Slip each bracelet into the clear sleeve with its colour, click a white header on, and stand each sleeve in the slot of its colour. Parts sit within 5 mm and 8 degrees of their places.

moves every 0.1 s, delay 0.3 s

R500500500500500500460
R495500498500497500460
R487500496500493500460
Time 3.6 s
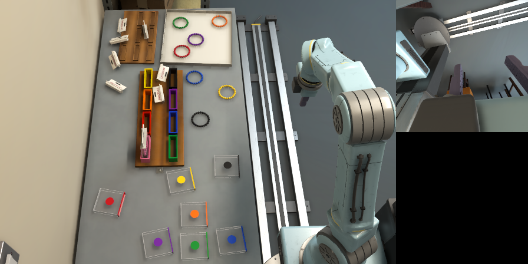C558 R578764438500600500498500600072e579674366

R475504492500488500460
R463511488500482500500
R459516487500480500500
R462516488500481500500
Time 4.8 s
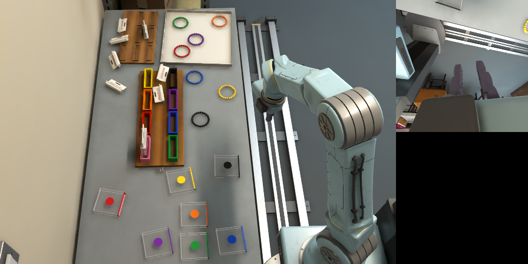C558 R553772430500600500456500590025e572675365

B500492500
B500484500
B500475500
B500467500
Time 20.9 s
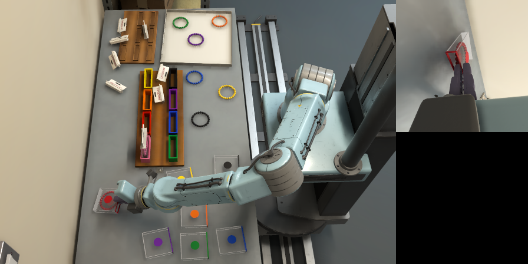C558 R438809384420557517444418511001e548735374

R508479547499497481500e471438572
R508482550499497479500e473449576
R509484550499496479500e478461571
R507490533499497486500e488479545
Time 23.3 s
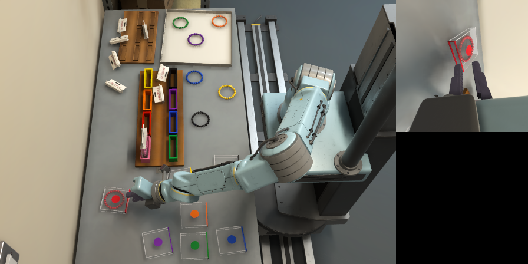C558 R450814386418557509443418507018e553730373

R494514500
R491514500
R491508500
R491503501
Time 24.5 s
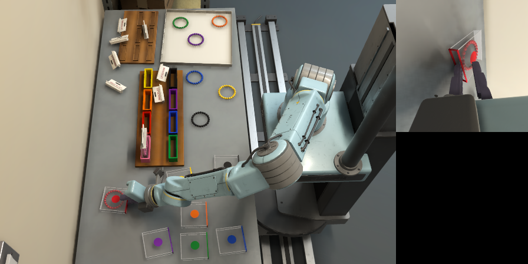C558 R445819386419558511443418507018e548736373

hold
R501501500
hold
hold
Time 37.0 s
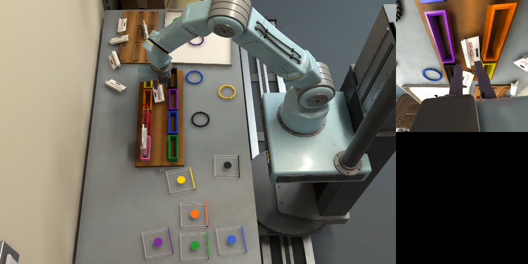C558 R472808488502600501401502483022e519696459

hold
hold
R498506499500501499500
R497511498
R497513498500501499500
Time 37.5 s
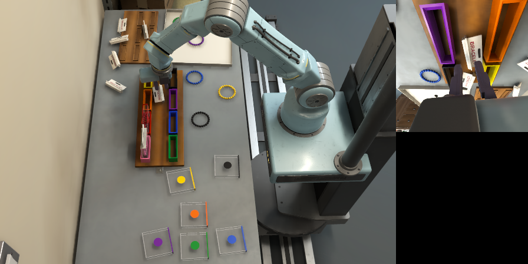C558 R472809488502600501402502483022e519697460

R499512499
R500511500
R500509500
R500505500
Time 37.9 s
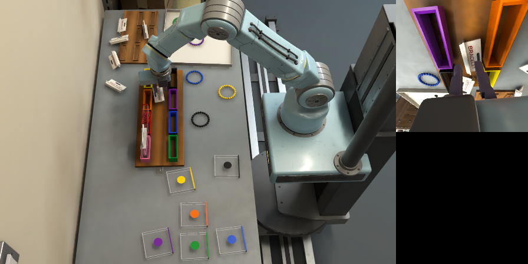C558 R471813488503600501401503484022e515701460

hold
hold
R500500500501500500478
hold
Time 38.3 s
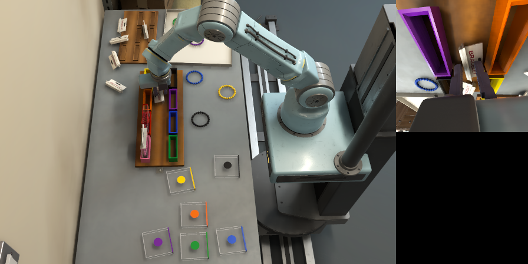C558 R471816488503600501401503484022e514702460

hold
R501500500
hold
hold
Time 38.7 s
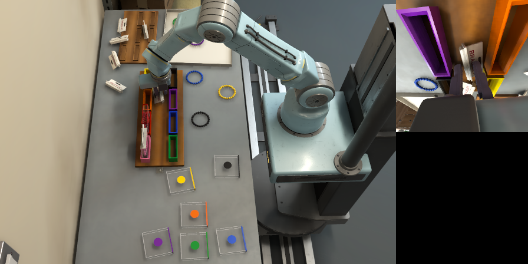C558 R471816488503600502401503484012e514702460

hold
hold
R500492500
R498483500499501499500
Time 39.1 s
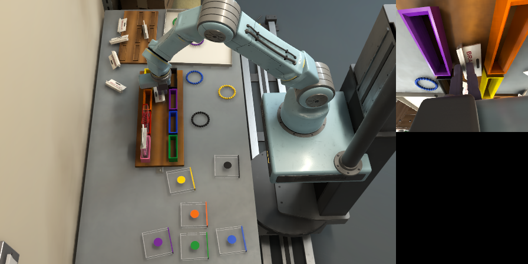C558 R471816488503600502401503484008e514702460

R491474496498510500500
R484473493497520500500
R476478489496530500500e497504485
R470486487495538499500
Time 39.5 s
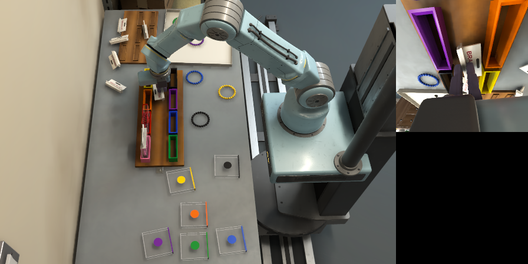C558 R470810487503600500401503490009e517699459

R467492485495541497500
R467496486494541497500
R467500485494541496500
R467503485494541495500e480528489
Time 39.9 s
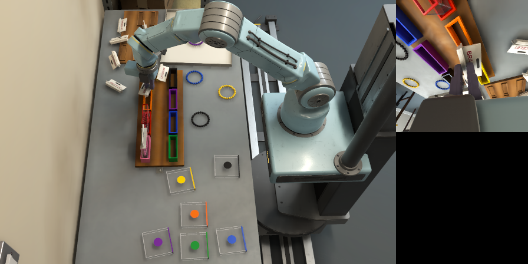C558 R457802482503600492409506542008e513703453

R467506485494541494500
R468510485494540493500
R471517488495537493500
R475522489495532493500
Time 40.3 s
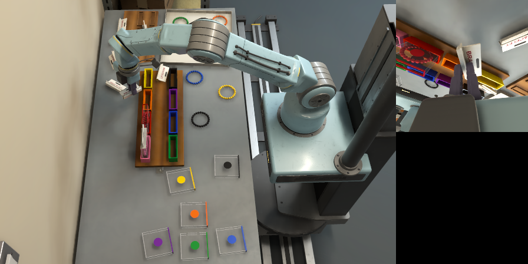C558 R443803476502598481452518586008e505715449

R484521493497520496500
R493516497499509498500
R498509499
R500504500
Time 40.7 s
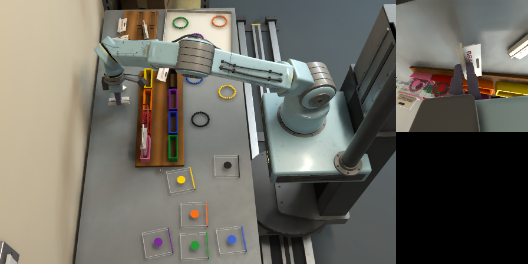C558 R432812471501597474496526596008e497729448

hold
hold
R500506500500499501500e499504496
R501511500
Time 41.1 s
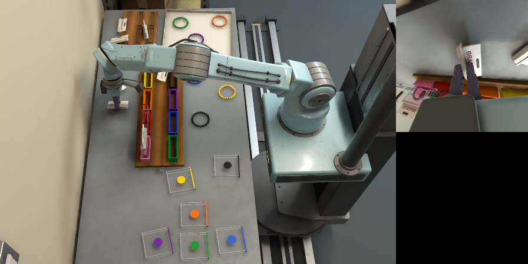C558 R432814471501597474498526596008e497730449

R501512500
R500508500501500500500
R499504500
R500501500500500500511
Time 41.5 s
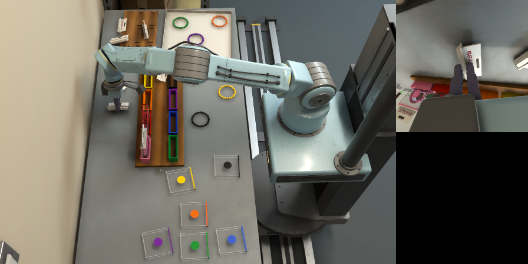C558 R432817471501597474497526596008e496732448

hold
R500500500
hold
hold
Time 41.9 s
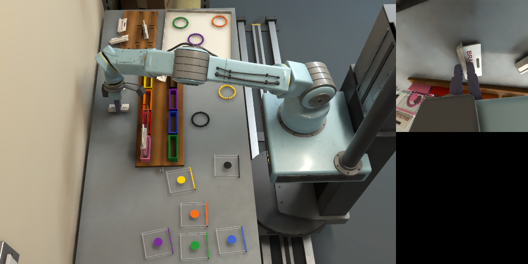C558 R432818471501597474497526597018e496733447

hold
R500491502
R500482504500498501540
R502475505500488504540
R505476505500477507540
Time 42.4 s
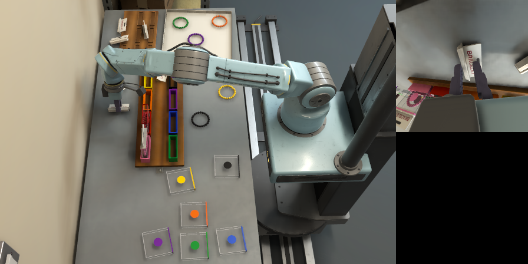C558 R432818471501597474497526597019e496732448

R507483506500468511540
R508493506501462513535e509481511
R508500506501460514500e508484512
R509502505501460514500
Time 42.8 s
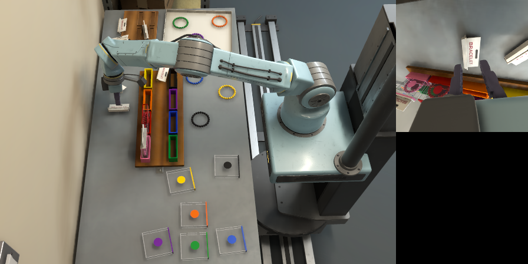C558 R433808473499597474473524593044e500723452

R509505506502460513500
R509507505503460513500
R508509505503462513500
R507509505503467512500e504494515
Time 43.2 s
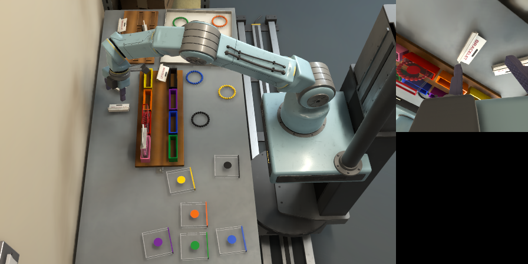C558 R437808476494596474421512560072e503717458

R505510504502475509500
R503509502501484505500
R502506501501492502500
hold
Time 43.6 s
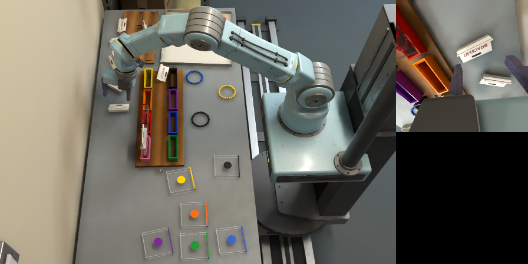C558 R440812478490596474401493511072e505714465

hold
hold
R500508499499500500500
R500515497
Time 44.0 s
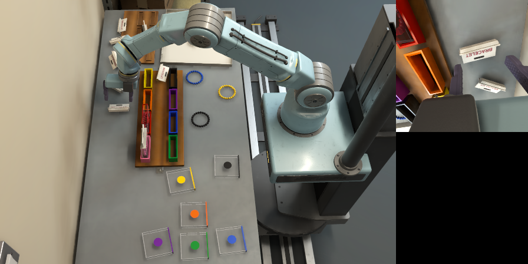C558 R441814478490596474400490500072e505714466

R500516496499500500500
R500511497
R499506499
R497503499500500499500
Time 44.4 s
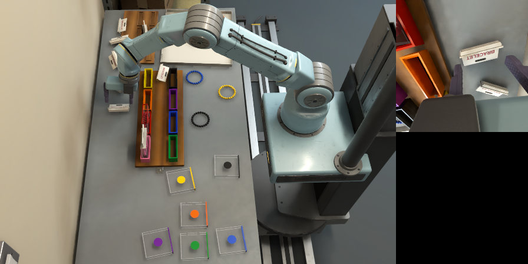C558 R441818477490596473400490501072e503716467

R498501499500499496500
R499501499500498493500
R500501500500498493500
R500501500501499495500
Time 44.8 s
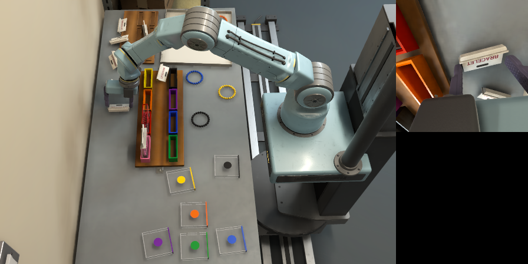C558 R440821476492596473400491500072e502719467

R500500500
hold
hold
R500500500500500500460
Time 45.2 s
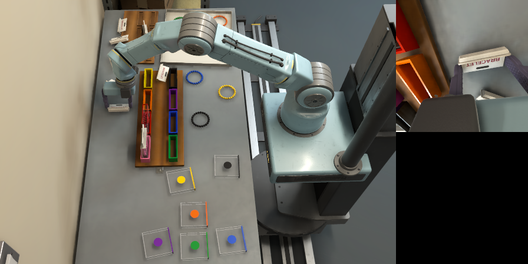C558 R440821476500596474400500498072e500722465

R500500500500499500460
R500500500500500500460
R500500500499500500490
R500500500500500500490
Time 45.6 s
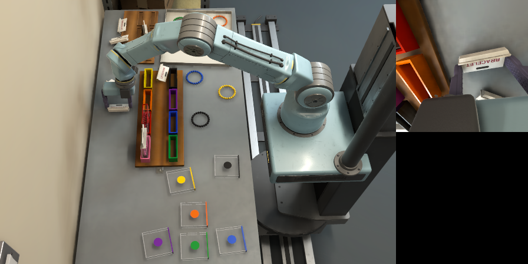C558 R440821476501596474400500498070e500722465

R500500500500500500490
hold
hold
hold
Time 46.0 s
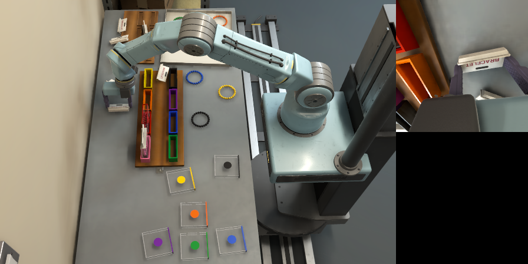C558 R440821476501596473400500498069e500722466

hold
R500490500
R500479499498503499500e505490497
R501466497493513495500
R501460495487522490500
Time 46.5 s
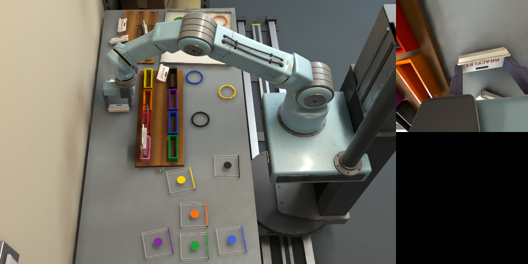C558 R440820476501596473400500498069e501721466

R501461495483528487500
R501466493481532484500
R502472492480533483500
R501475492480533482500e503497508
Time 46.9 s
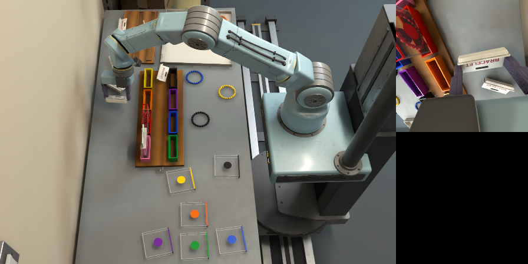C558 R441804474502590457404514526069e504716468

R502478493480532481500
R501480493480531481500
R502480494480530481500
R502482494479530480500
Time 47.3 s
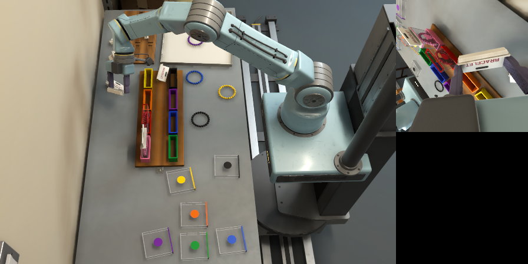C558 R441792471496573432435550558069e506714472

R501483494478530480500
R501484495478529480500e505492495
R502485495478528479500e505492492
R502486495477527479500e506491492
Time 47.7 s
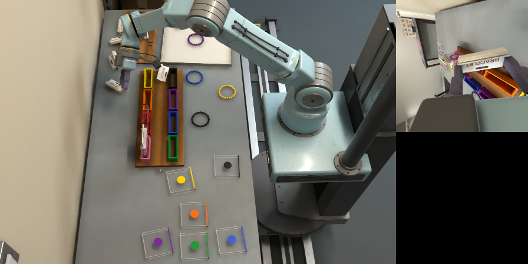C558 R442784468479552417482581556069e508710474

R502487496476527481500e506491491
R502488497475527481500
R502489497474526481500
R503491497474525483500
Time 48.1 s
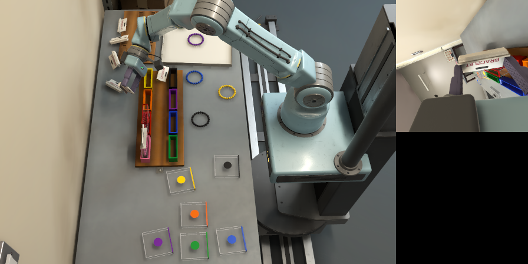C558 R443778466456532416527594522069e511706470

R503493497473525484500
R504494498472525485500
R505496498472525486500
R506498498472525487500
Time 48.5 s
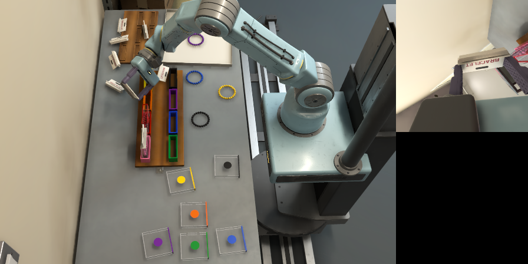C558 R444774465431515429550581469069e514702464

R508501499471525489500e506494478
R509504499471526491500
R512510499471526493500
R515517499472525495500
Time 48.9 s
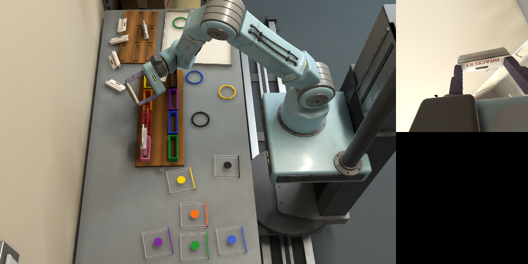C558 R446773464411504455542548423069e517699457

R518527499478522497500
R520533498484517499500
R516529499491510500500
R509520500496504500500
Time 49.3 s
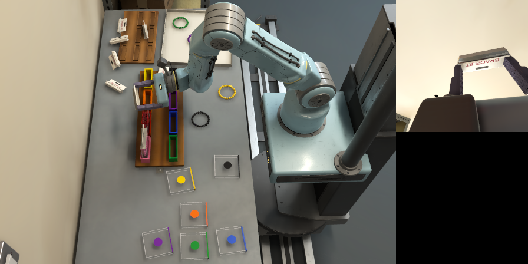C558 R453780463401500489511509401069e515702449

R504510500
hold
hold
hold
